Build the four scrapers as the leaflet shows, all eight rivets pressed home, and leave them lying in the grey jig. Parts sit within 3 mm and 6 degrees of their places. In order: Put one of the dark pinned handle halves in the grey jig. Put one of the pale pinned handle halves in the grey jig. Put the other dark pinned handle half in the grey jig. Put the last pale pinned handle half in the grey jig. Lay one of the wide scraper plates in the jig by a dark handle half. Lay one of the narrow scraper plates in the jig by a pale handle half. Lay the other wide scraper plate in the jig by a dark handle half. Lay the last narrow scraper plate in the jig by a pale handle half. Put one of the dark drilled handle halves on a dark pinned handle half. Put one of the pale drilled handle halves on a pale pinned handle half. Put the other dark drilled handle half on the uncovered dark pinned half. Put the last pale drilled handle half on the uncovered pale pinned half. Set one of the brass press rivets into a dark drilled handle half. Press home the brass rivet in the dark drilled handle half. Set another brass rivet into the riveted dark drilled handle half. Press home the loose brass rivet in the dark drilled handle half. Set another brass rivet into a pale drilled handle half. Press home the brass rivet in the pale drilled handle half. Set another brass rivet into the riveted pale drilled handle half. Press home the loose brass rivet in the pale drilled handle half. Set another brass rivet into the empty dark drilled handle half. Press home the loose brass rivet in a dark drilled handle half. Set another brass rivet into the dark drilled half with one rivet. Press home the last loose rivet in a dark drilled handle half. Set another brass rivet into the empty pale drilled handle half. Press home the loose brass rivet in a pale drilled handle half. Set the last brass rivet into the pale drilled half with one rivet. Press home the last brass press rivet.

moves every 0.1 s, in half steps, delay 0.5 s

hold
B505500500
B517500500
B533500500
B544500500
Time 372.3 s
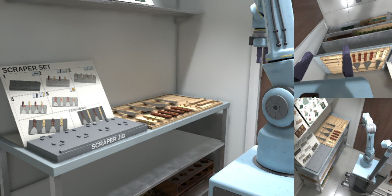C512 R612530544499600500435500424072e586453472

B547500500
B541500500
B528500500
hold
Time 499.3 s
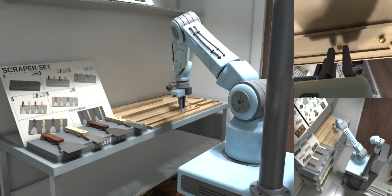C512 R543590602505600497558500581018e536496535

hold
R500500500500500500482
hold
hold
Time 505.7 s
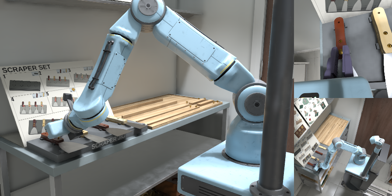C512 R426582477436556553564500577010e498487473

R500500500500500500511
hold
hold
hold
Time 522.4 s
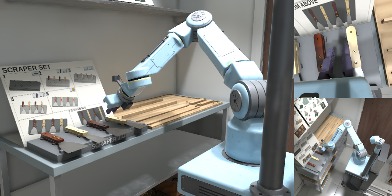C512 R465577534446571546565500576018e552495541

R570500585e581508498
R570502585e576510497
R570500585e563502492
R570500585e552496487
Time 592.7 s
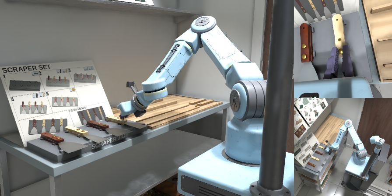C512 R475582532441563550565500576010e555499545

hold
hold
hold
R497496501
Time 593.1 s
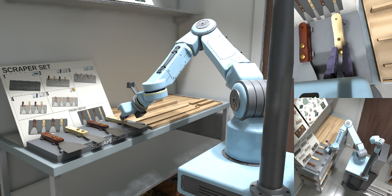C512 R475583532441563550565500576010e556502547

R496494502
R496496502
hold
R500502500
R501506498
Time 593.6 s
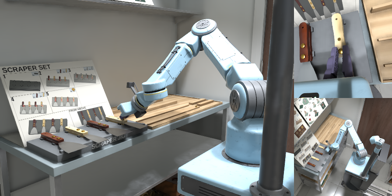C512 R475583532441563550565500576010e557502547

Re491494495
R500504500e488484488
hold
hold
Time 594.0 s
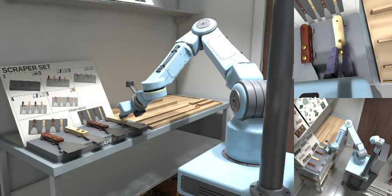C512 R475582532441563550565500576010e557502547

hold
hold
R500492500
R500488500
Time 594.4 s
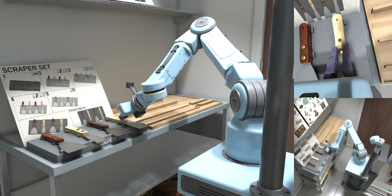C512 R475583532441563550565500576010e555500546

R500490500500506500500
R500496500500512500500
R501500498500514500500
R501502498500514500500
R500500500500514500500
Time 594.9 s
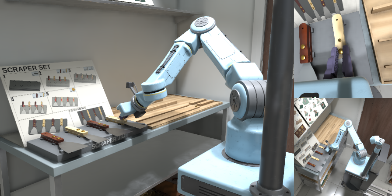C512 R475582532441563550565500576010e555499545

R500500500500514500500
R500500500501514498500
R500500500501514498500
R501500498500514500500e480502495
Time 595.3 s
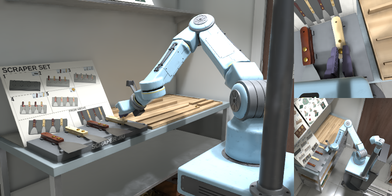C512 R475581532444563554570501571010e553498543

R503500499500516500500
R500500500500516500500
R500500500500514500500
R501500498500514500500
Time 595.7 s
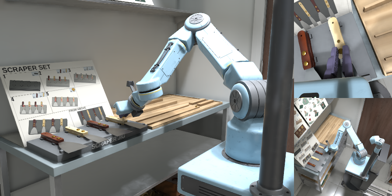C512 R475581532451563560577500564010e548497541

R501500498502514501500
R501500498500514500500
R502500501500512500500e488506497
R500500500500508500500
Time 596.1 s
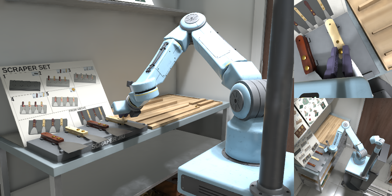C512 R475581532458563565584500554010e543497540

hold
hold
hold
R500504500
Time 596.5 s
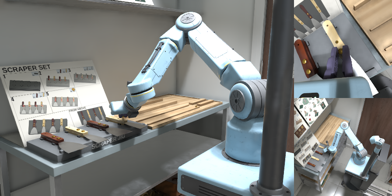C512 R475581532465563569589500545010e539496538

R502506501
R502506501
R500504500
R498504499
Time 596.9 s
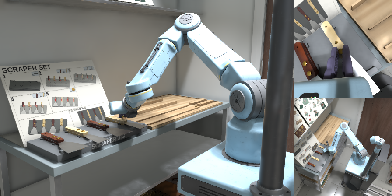C512 R475581532467563570591500542010e538497538

R500504500
R500504500
R500504500
hold
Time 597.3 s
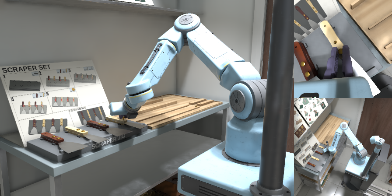C512 R476582532467563570591500542010e538498538

hold
hold
R500502500500500500511
hold
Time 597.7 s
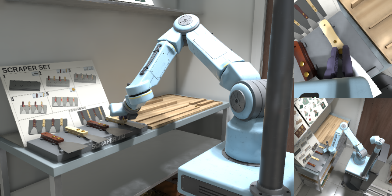C512 R475583532467563570591500542010e537498538

R500500500
hold
R502500501
R505500503
R505494503
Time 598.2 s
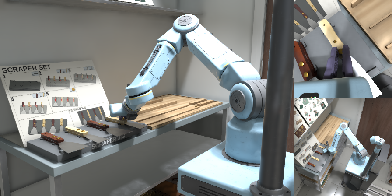C512 R476583532467563570591500542014e537499538

R503486502
R502486501
R502492501
R500498500
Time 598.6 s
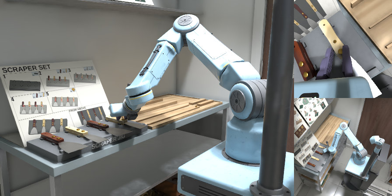C512 R476583532467563570591500542021e537498538

hold
hold
R488500493
R478502487
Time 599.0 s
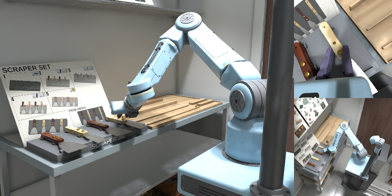C512 R477581532467563570591500542021e539497538

R482510491e481516500
R493516500
R498518503
R498520503
R499522506
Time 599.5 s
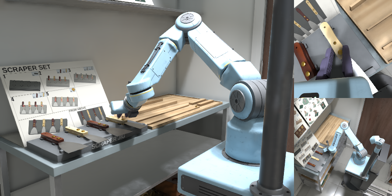C512 R476581532467563570591500542021e538496537

R498526508
hold
hold
R498508503
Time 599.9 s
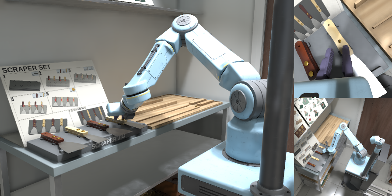C512 R473583531467562571591500542021e535499537

R505490503495500497492
R523474521497496498500e551480512
R545466541499494502500e584474520
R563478562499492502500e606480526
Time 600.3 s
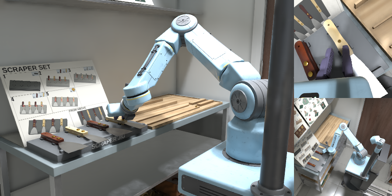C512 R473583531467561572591501542021e534499537

R573492572500490500500e618488529
R577498577500488500500e624492523
R577500577502488501500e626498516
R579500578502488501500e628504509
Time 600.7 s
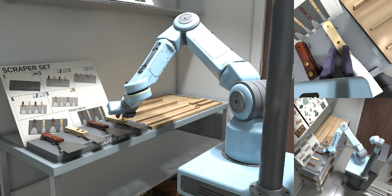C512 R475580533467563570590500543013e539496537

R577500577500488500500e626508501
R578500575500488500500e622510492
R578500575502488501500e616512486
R579500578502488501500e610514480
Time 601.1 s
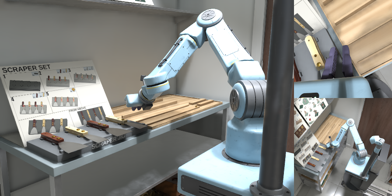C512 R490577547462563568587500549013e564493543

R577500577500490500500e608526479
R578500575500490500500e612546481
R580500576500488500500e604548479
R578500575502488501500e586538475
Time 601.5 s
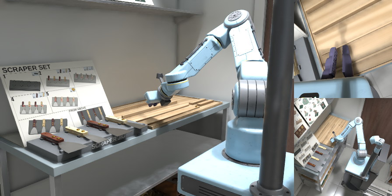C512 R507577564456563564582500557013e592494543

R577500577502488501500e558518474
R580502576500488500500
R577502574500488500500
R575502573502488501500
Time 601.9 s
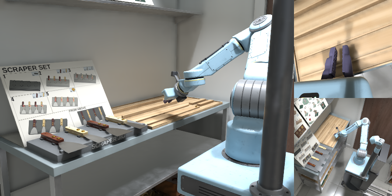C512 R524577581450562560577500564013e616500539

R575506573500490500500
R567516566500492500500
R558528559500494500500
R551536547
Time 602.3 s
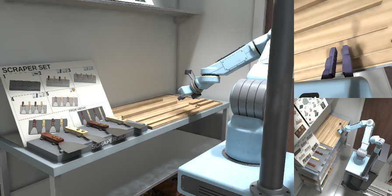C512 R542577598445562556571500570013e629504534

R536532533500498500500
R519520519
hold
hold
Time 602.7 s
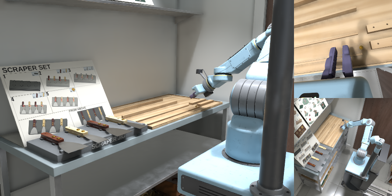C512 R558579614440561552566500576013e627501534

R500500500
R499504502
R488514504
R478526505
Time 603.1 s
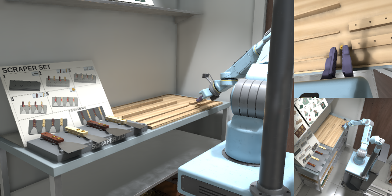C512 R566585622439561550564500577013e626506537

R484528504
R496520500
R498510499
R498504499
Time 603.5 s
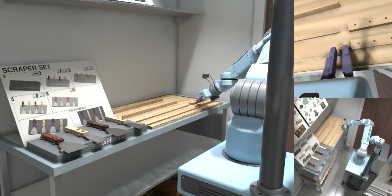C512 R566585622439561550564500577013e626507537

hold
R501500498500502500487
hold
R500500500500500500500
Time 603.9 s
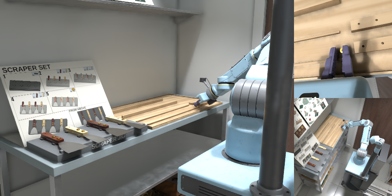C512 R563590623439561551564500577013e626511540

hold
hold
hold
R500496500
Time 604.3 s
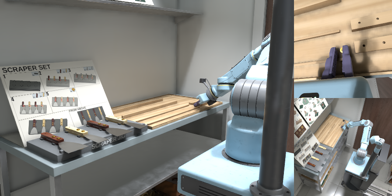C512 R563591622440561551564500576011e626512540

R500472500
R498448499496502502500
R494444494485516514500
R489456491470530526500
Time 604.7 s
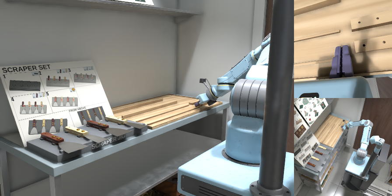C512 R563591622440561551564500576002e626512540

R487474487460540534500
R486490485457544537500
R486498485455548540500
R484498483456546539500e500494496
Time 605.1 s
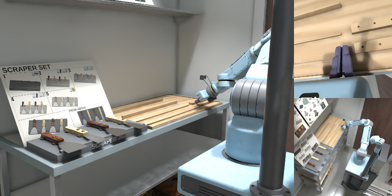C512 R563585622440561551565501576002e624506538

R484498483456544539500
R487498483455546540500
R485500482455546540500
R485502482456546539500
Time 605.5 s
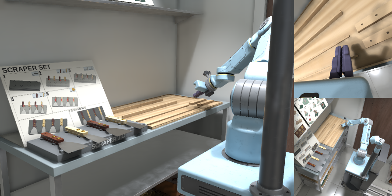C512 R560579620439561551579537550002e620499536

R484502481453546539500
R485500479455544540500
R485496479455544540500e523512493
R485492479455546540500e526512492
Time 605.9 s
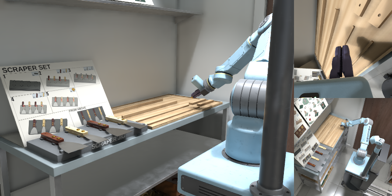C512 R557578616439560551572570503002e620497535

R480484479456544539500e508492491
R480476476452546541500e494476487
R481474477452546541500e486470485
R478478478453546539500e484472488
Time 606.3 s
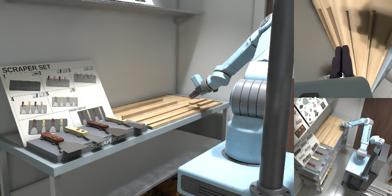C512 R553579612439560552541580456002e621497534

R478484478453544539500e485476491
R478492478455544540500e483480494
R480512479456542539500e481490505
R482532480461536533500e482504515
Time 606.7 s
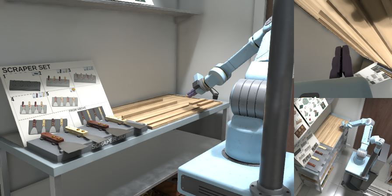C512 R550575607438559552496564423002e623496532

R488552488475524522500
R494566494489510510500
R498566499
R500558500
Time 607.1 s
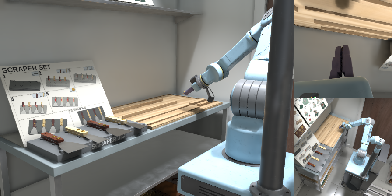C512 R545572602438559552453526415002e620490530

R500538500
R502522501
R500512500
R500512500
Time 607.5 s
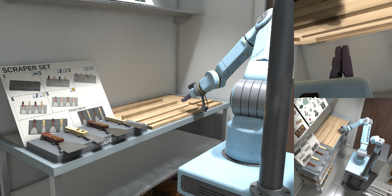C512 R543582599438559552436500423002e617494535

R500508500
hold
hold
R500504500
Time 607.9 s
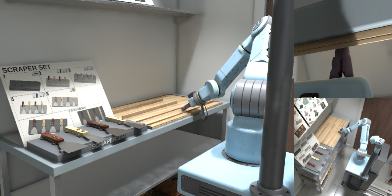C512 R543591599438558552436500423002e615500539

R500502500498502499512
R500500500
hold
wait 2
Re486492501
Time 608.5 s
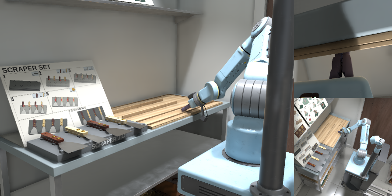C512 R543592599437558552436500423002e615501540

Re471482501
Re464480502
Re461478502
Re458480503
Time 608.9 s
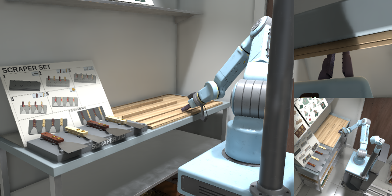C512 R543592599438558552435500424018e614500540

R498502499e457480502
Re452482502
Re452482502
R500502500498498499500e451484500
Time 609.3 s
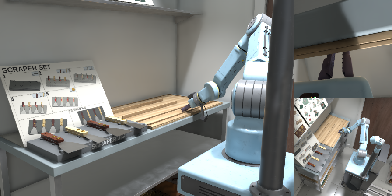C512 R543592599438558553435500424018e609497540

Re451486500
Re448490501
Re448490501
Re448494501
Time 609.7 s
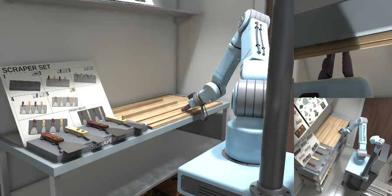C512 R543592599438558553435500424018e600493540

Re446496500
R497502501e446498500
Re449500499
R497502498
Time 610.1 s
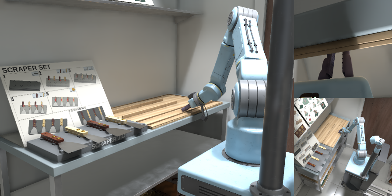C512 R543592599438559552436500423018e589489540

R495500497
R497482498
R498456499
R500428500502498497500e494450456
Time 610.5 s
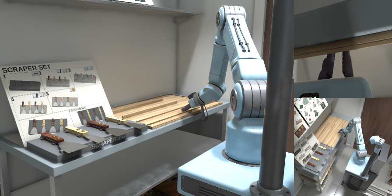C512 R543592599438559552436500423018e578488540

R502412501504494493500
R502434501512480479500
R510472503524466461500
R509504505531456453500
